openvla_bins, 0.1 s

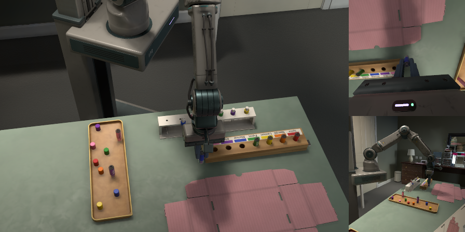R 80 110 1223, 0 65 76, -99 11 -10, 14. Base. Camera 1091, 0 -65 -76

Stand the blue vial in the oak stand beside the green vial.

144 121 134 128 128 128 19 128 128 128
